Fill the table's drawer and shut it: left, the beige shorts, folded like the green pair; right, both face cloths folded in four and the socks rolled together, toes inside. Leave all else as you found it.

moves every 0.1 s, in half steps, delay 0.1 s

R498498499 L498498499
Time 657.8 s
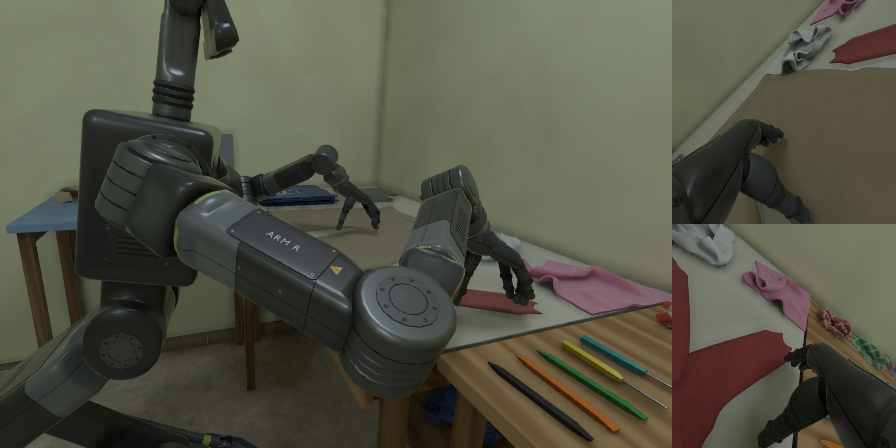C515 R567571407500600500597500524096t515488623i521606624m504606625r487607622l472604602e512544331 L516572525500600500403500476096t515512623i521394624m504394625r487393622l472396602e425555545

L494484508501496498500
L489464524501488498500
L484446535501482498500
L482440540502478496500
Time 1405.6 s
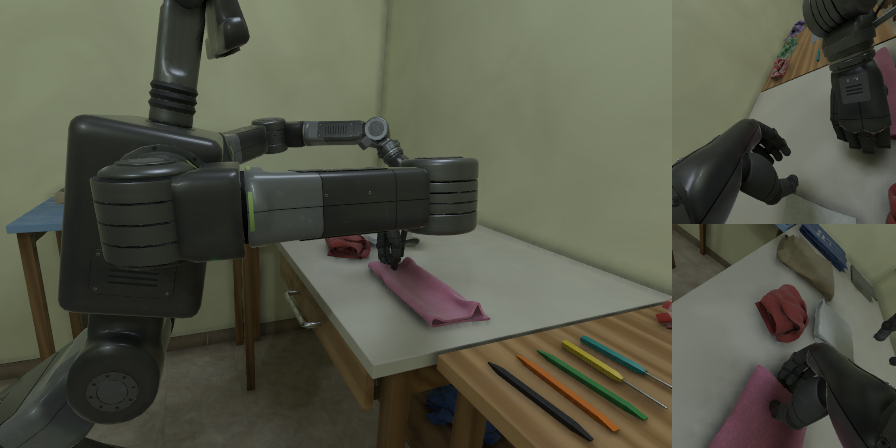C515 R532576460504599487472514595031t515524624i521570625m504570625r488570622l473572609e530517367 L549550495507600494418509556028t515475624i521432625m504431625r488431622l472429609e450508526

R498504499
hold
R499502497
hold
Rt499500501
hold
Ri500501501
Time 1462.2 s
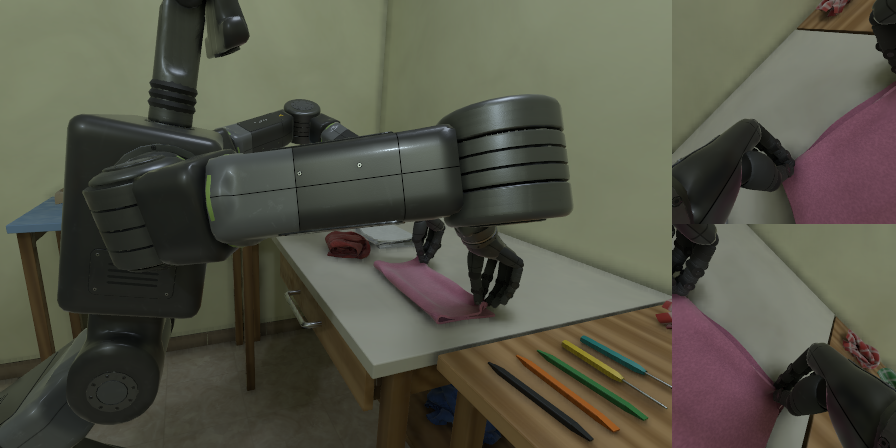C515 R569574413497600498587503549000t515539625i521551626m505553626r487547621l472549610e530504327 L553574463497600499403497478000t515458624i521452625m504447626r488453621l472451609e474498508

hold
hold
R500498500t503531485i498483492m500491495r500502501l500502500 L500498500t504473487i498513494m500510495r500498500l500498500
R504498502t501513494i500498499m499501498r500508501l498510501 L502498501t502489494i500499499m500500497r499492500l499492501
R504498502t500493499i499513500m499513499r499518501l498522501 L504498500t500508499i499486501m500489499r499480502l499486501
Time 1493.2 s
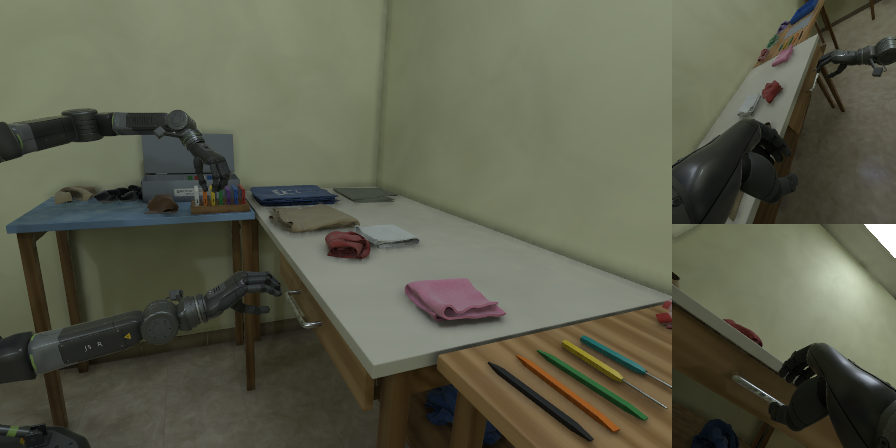C515 R464593443582545536541411518037t515521624i521573625m504573625r488573621l472576609e345599386 L403549537508600495412509546025t515473624i521433625m504433625r488433622l472431609e302506553

hold
Re505500494
hold
Re505500494
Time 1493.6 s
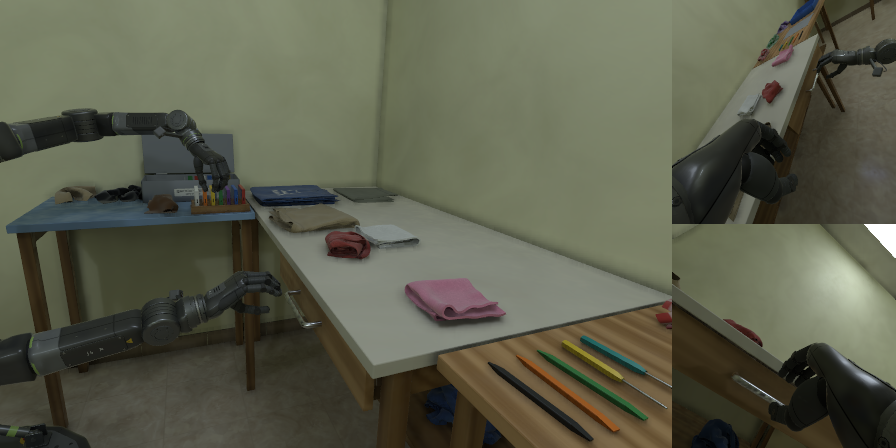C515 R464593443582545536541411518037t515521624i521573625m504573625r488573621l472576609e346599385 L403549537508600495412509546025t515473624i521433625m504433625r488433622l472431609e302506553

Re506500492
Re507500490
R501498498e509500491
R504500500e511498494
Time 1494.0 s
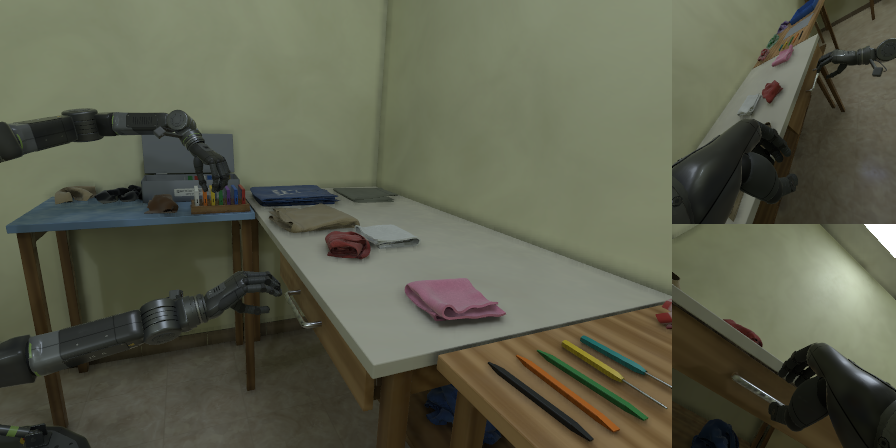C515 R464593443582545536541411518037t515521624i521573625m504573625r488573621l472576609e346599383 L403549537508600495412509546025t515473624i521433625m504433625r488433622l472431609e302506553

R508502501e513496495
R510502502e514496498
R510502502e514496498
R510502502e514496498
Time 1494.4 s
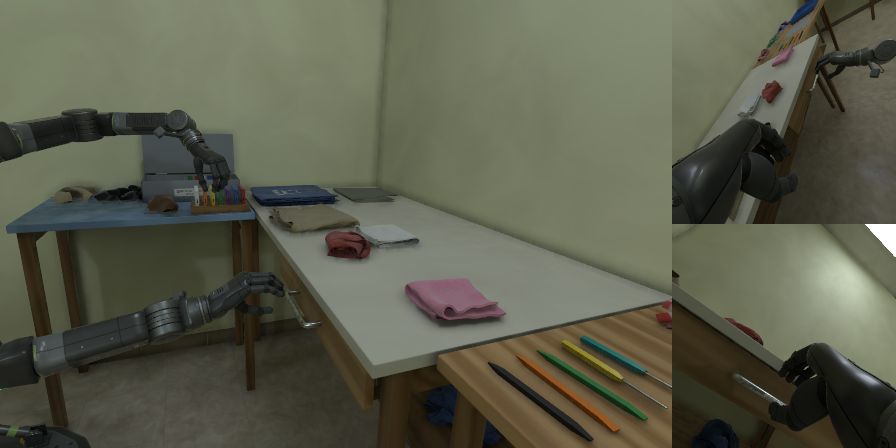C515 R465594443582545536541411518037t515521624i521573625m504573625r488573621l472576609e349599382 L403550537508600495412509546025t515473624i521433625m504433625r488433622l472431609e302506553

R510502502e514496498
R508502501e514496498
R508502501e514496498
R510502502502502501500e516496499
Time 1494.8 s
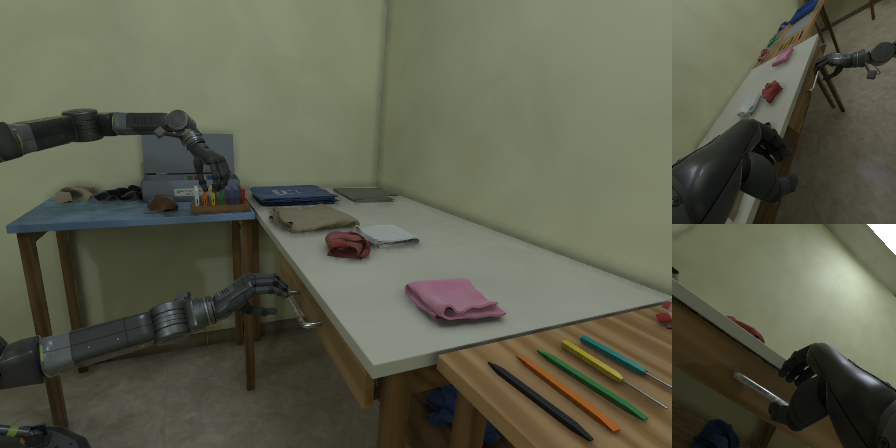C515 R468595444582545536541411518037t515521624i521573625m504573625r488573621l472576609e352598382 L403549537508600495412509546025t515473624i521433625m504433625r488433622l472431609e302506553

R510502502
R510504502
R510502502
R510502502
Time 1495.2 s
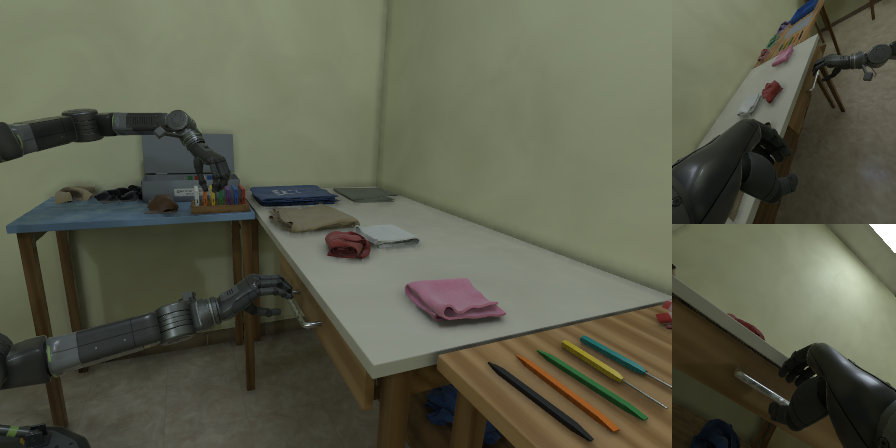C515 R470596445582545535542411517037t515521624i521573625m504573625r488573621l472576609e355597381 L403549537508600495412509546025t515473624i521433625m504433625r488433622l472431609e302507553

R508502501
R508504501
R508504501
R510502502
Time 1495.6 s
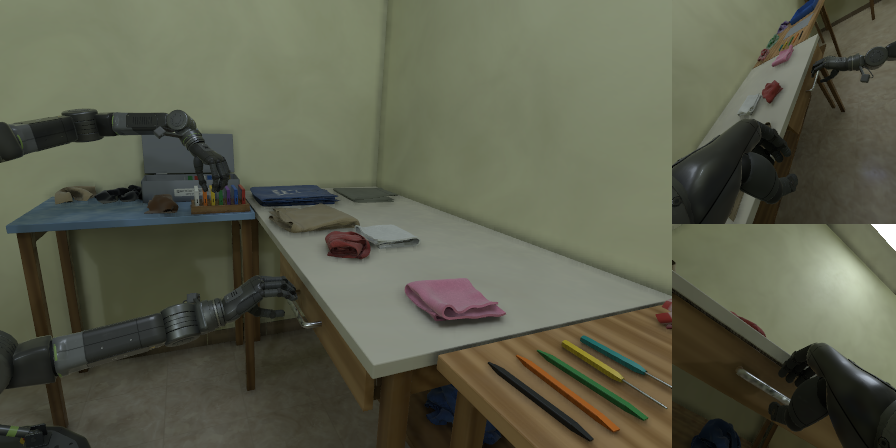C515 R472597446582545535542411517037t515521624i521573625m504573625r488573621l472576609e358596381 L403549537508600495412509546025t515473624i521433625m504433625r488433622l472431609e302507553

R510502502
R508502501
R508502501
R508502501
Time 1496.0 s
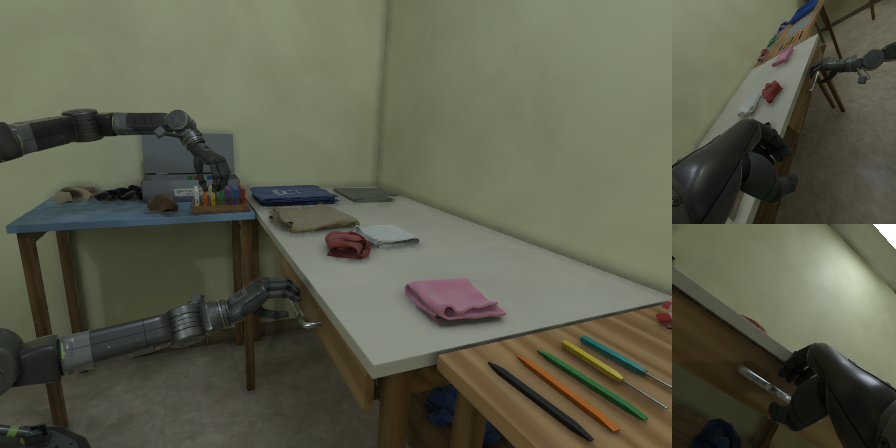C515 R474598447582545535542411517037t515521624i521573625m504573625r488573621l472576609e360595381 L403549537508600495412509546025t515473624i521433625m504433625r488433622l472431609e302507553

R506502501
hold
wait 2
Rt500505500i500495500m500495500r500495500l500495500
hold
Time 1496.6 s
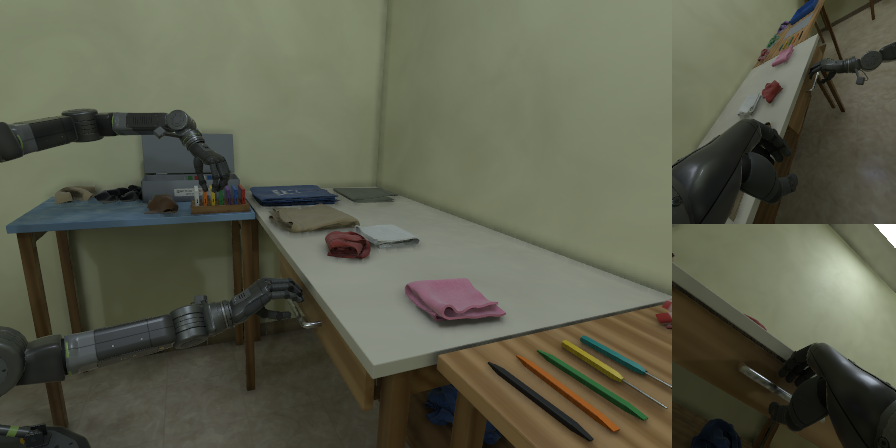C515 R475599447582545535542411517037t515521624i521573625m504573625r488573621l472576609e362594380 L403549537508600495412509546025t515473624i521433625m504433625r488433622l472431609e302507553

Ri500495500m500495500r500495500l500495500
Rt500504500i500495500m500495500r500495500l500495500
Ri500495500m500495500r500495500l500495500
Rt500504500i500495500m500495500r500495500l500495500
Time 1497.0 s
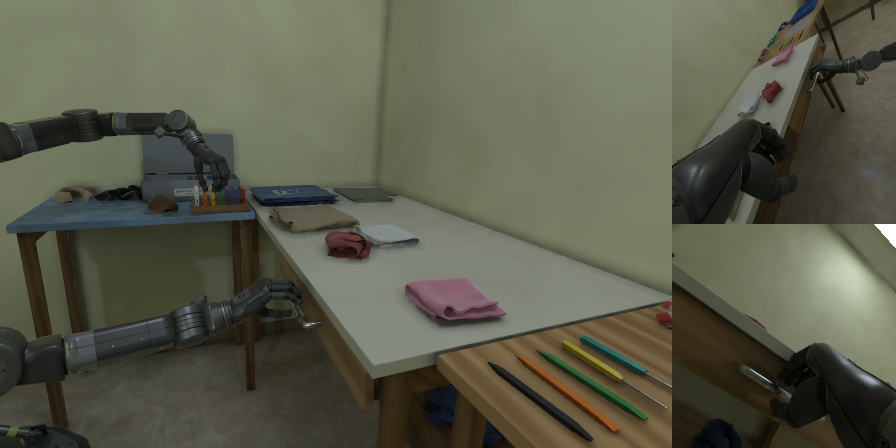C515 R475599447582545535542411517025t515526624i521567625m504567625r488567621l472569609e362594380 L403549537508600495412509546025t515473624i521433625m504433625r488433622l472431609e302507553

Rt500504500i500495500m500495500r500495500l500495500
Rt500504500i500495500m500495500r500495500l500495500
Rt500504500i500495500m500495500r500495500l500495500
Rt500504500i500495500m500495500r500495500l501495500
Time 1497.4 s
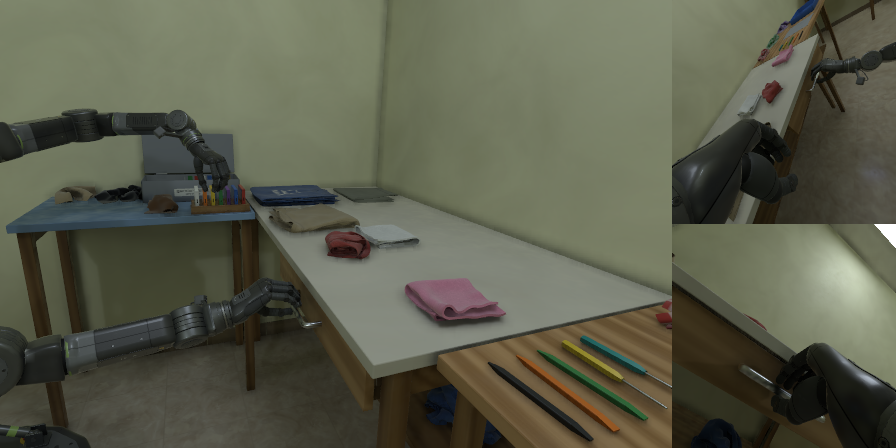C515 R475599447582545535542411517014t515531624i521561626m504560625r488560622l472563609e362594380 L403549537508600495412509546025t515473624i521433625m504433625r488433622l472431609e302507553

Rt500499500i500494500m500495500r500495500l501494500
Rt500499500i500494500m500499500r500495500l500495500
Rt501513496i500494497m500497498r500495500l500495500
Rt502526491i499490495m500495497r500497499
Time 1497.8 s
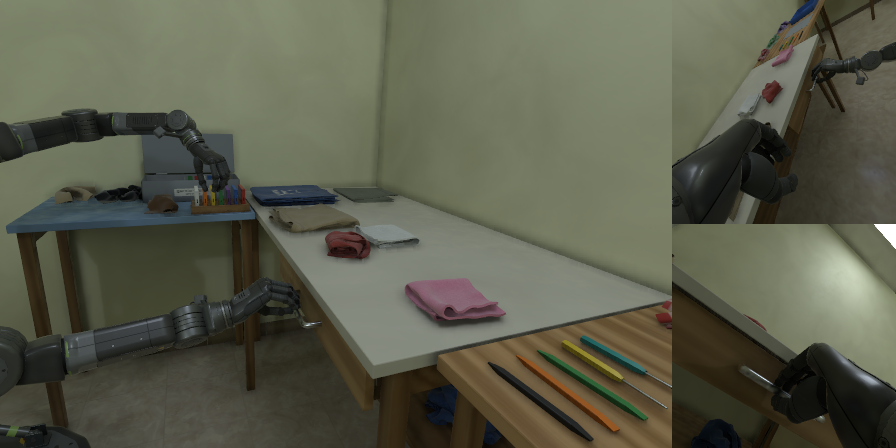C515 R475598447582545535542411517010t515531625i521556626m504556626r487555622l473556609e362594381 L403549537508600495412509546025t515473624i521433625m504433625r488433622l472431609e302506553

Rt504534485i499485492m500492496r501495498
Rr501494497
Ri499483493m501491496l500499500
hold
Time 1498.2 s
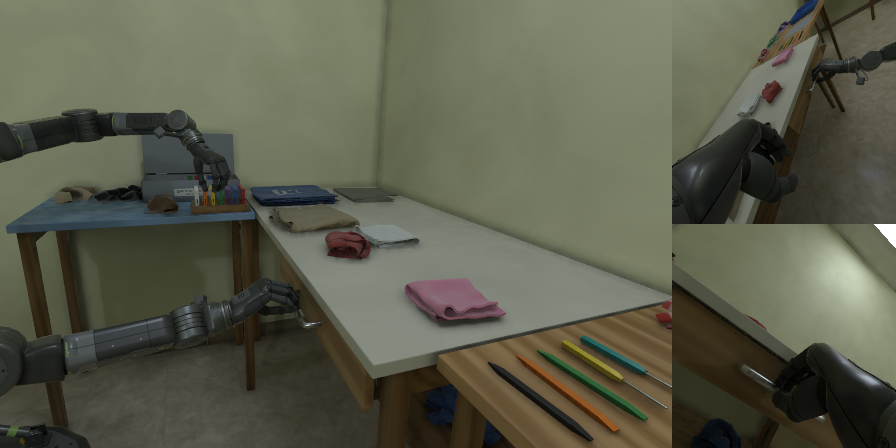C515 R475599447582545535542411518006t515535624i520556625m504556625r487555622l473553609e362594380 L403549537508600495412509546025t515473624i521433625m504433625r488433622l472431609e302507553

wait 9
R499498497
R495498496
R494498495
R490498493
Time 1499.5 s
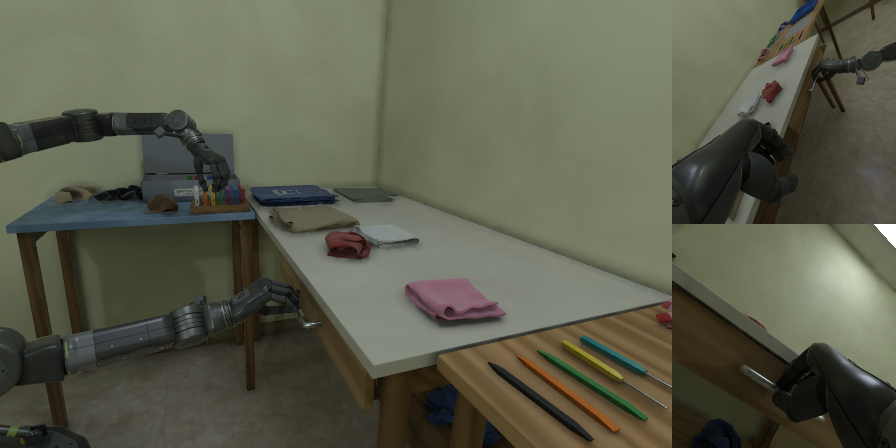C515 R475599447582545535542411518006t515535624i518555625m505556626r487555622l472552609e362594380 L403550537508600495412509546025t515473624i521433625m504433625r488433622l472431609e302507553

R488498492
R485500493
R487504494t502517493i502487495r500499500l500499500
R484504493t502510497i503488496m500495498
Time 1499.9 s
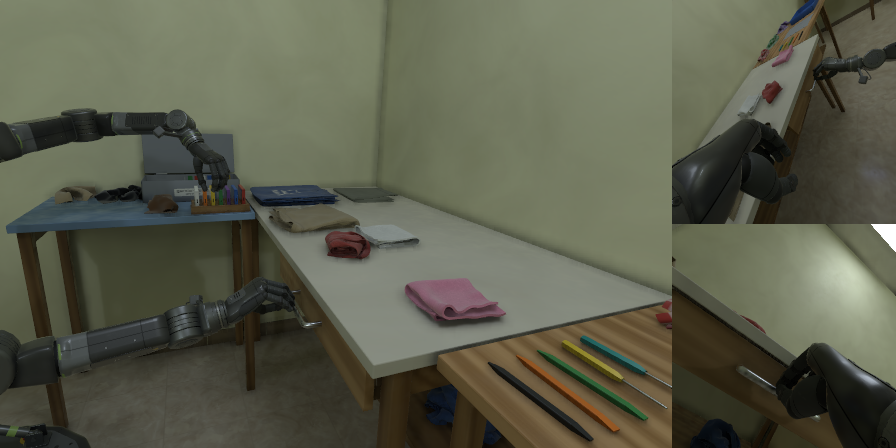C515 R473598446582545535541411517000t516547620i518554625m505553625r488549620l472552609e360595380 L403549537508600495412509546025t515473624i521433625m504433625r488433622l472431609e302506553

R499498497l500501500
Rt501512495i500487495m500496499
Rt501514494i498486495m500496499r500499500
Rt501515493i498486494m500496498
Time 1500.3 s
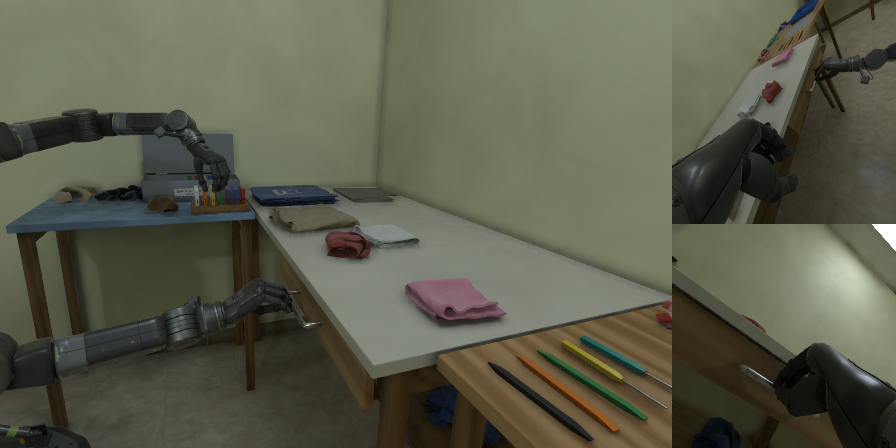C515 R472598446582545535542411517000t517546622i522554626m505550624r488550620l472552609e359596380 L403549537508600495412509546025t515473624i521433625m504433625r488433622l472431609e302507553

Rt501516492i498485494m500495498
Rt502517492i498484493r500499500
Rt501513494i498488495m500498499r500502500l500502500
Rt500498499i500502499m499507500r500508501l500506500
Rt499482502i501511500m499518501r500519502l499514500
Rt499478503i500515500m500516502r500515501l499515500
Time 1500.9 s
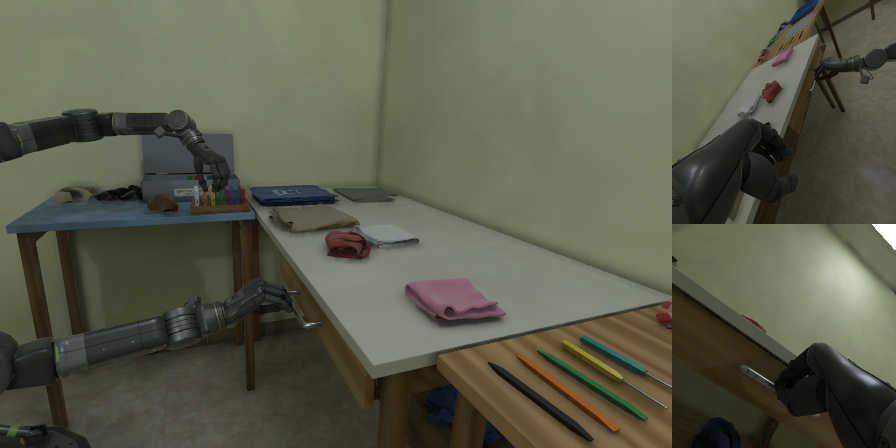C515 R472599446582545535542411517000t516546621i520555626m504551624r488552621l472555609e359596380 L403549537508600495412509546025t515473624i521433625m504433625r488433622l472431609e302507553

Ri500513500m500514501l500512500
Rr500506500l501507500
Rm500503500
Rr500503500
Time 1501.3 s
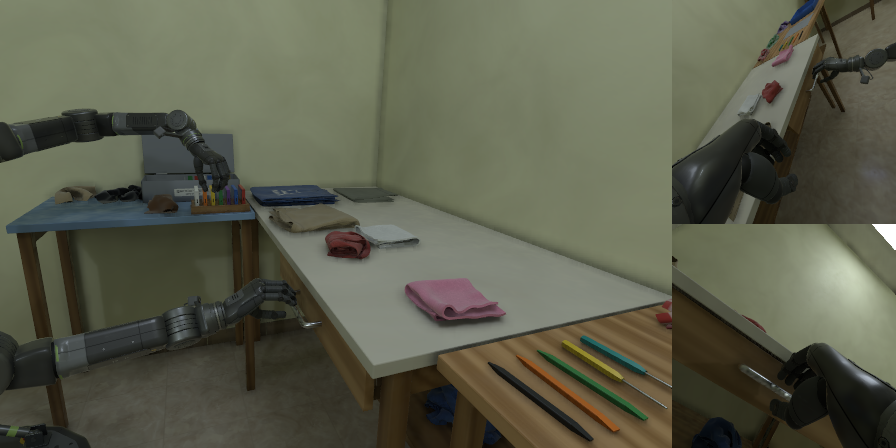C515 R472599446582545535542411517030t515525624i521569625m504569625r488567622l472571609e359596380 L403549537508600495412509546025t515473624i521433625m504433625r488433622l472431609e302507553

hold
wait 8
R500498500
R504498502502500495500
R505500502504500491500
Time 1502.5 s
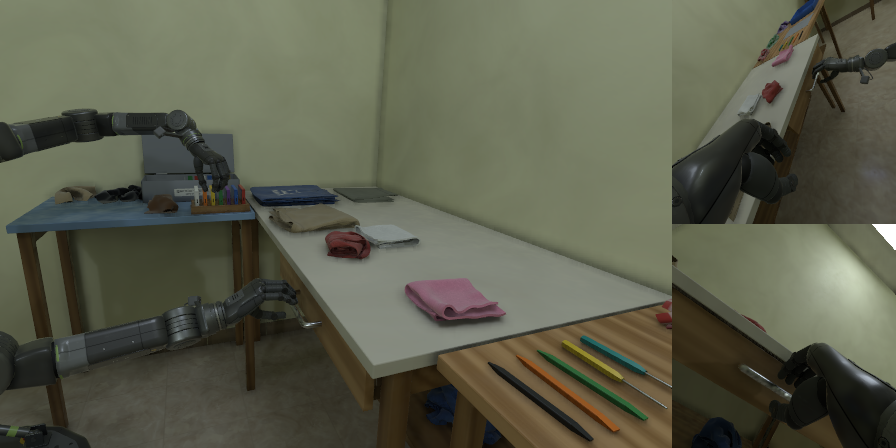C515 R472599446582545536542411517031t515523624i521570625m504570625r488570622l472572609e359596380 L403549537508600495412509546025t515473624i521433625m504433625r488433622l472431609e302507553

R508502501502500490500
R507500503502498490500
R507500503505498489500
R508500501505500489500
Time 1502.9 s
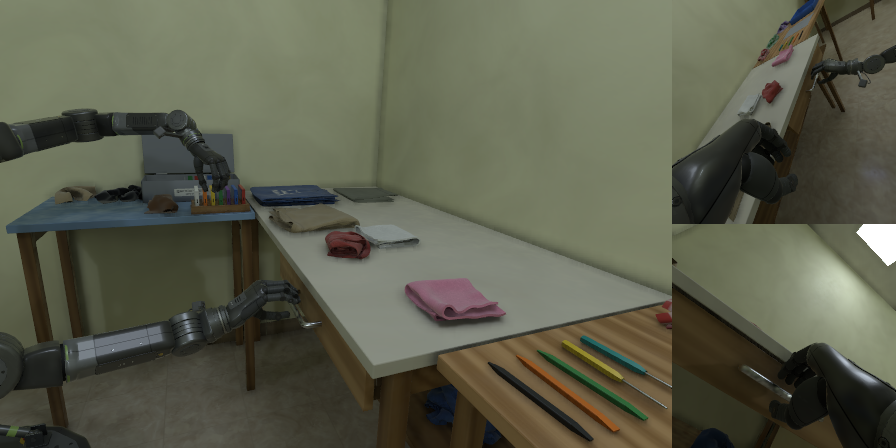C515 R474599447585538537535408515031t515523624i521570625m504570625r488570622l472572609e364593377 L403549537508600495412509546025t515473624i521433625m504433625r488433622l472431609e302507553

R508500501
R508500501
R507502503
R507502503
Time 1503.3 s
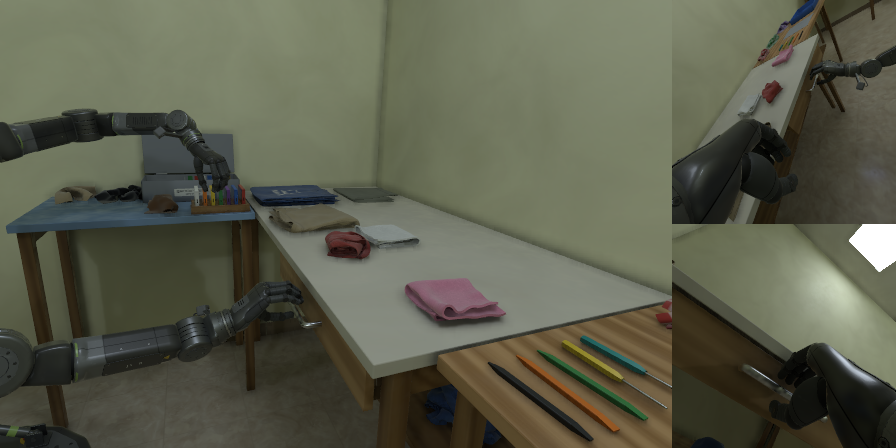C515 R476599448586534537531406514031t515523624i521570625m504570625r488570622l472572609e368591377 L403549537508600495412509546025t515473624i521433625m504433625r488433622l472431609e302507553

R510502502
R508502501
hold
R500498500
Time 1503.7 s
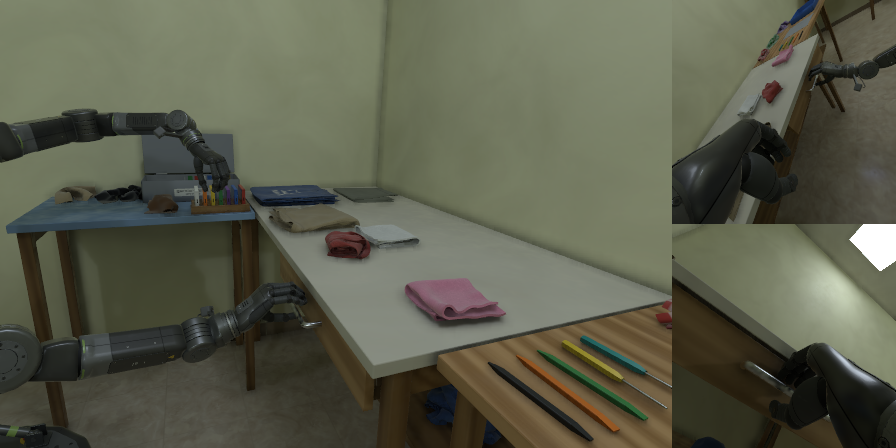C515 R478600449586534537531406514031t515523624i521570625m504570625r488570622l472572609e370590378 L403549537508600495412509546025t515473624i521433625m504433625r488433622l472431609e302507553

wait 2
Rt500504500i500497500m500497500r500496500l500497500
R499500497t500505500i500495500m500495500r500494500l500495500
Rt500505500i500495500m500495500r500494500
R499500497t500505500i500495500m500495500r500494500l500495500
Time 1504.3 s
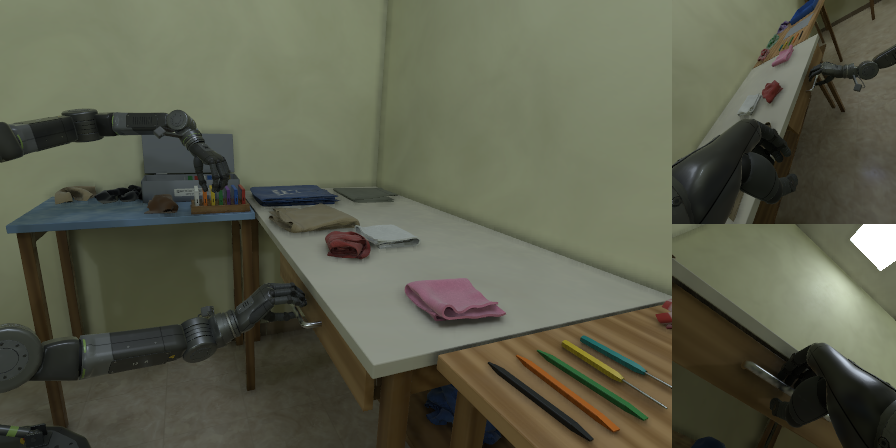C515 R478601449586534537531406514024t515527624i521566625m504566625r488566622l472569610e370590379 L403549537508600495412509546025t515473624i521433625m504433625r488433622l472431609e302507553

Rt500504500i500495500m500495500r500494500l500494500
R499500497t500504500i500495500m500495500r500494500l500494500
R499500497t500504500i500495500m500495500r500494500l500494500
Rt500504500i500495500m500495500r500494500l500494500
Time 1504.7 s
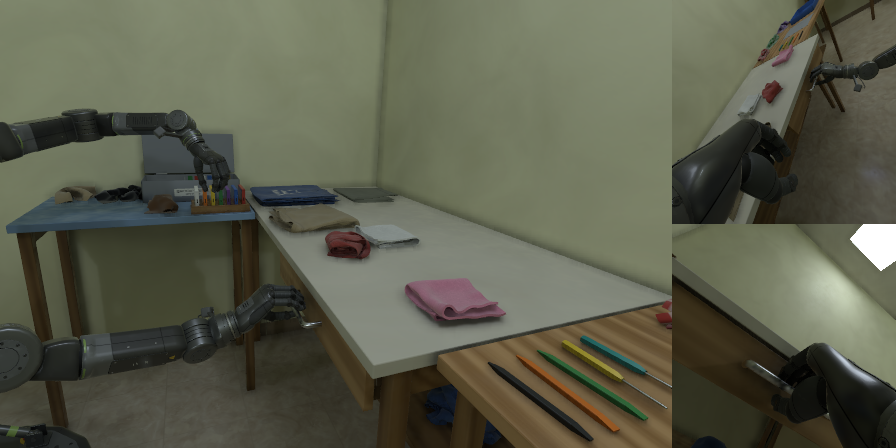C515 R478601449586534537531406514013t515532624i521560625m504560625r488558622l472562610e371589379 L403549537508600495412509546025t515473624i521433625m504433625r488433622l472431609e302507553

Rt500504500i500495500m500495500r500494500l500494500
Rt500505500i500494500m500495500l501499499
Rt500505500i500494500m500494500
Rt500505500l501501499
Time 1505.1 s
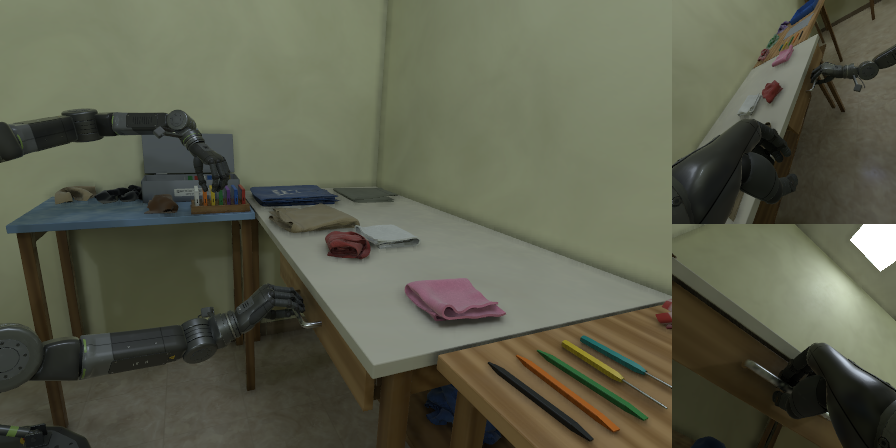C515 R478601449586534537531406514001t515538625i521554626m504554626r488552622l472559610e371589379 L403549537508600495412509546025t515473624i521433625m504433625r488433622l472431609e302506553

R498502499i500497499m500499500r500499499
R498502499t501511496i499490496m500498498r500497499
Rt502522490i498483493m500495497r500496498
Rt504529484i498480491m501493496r501495498l500499500
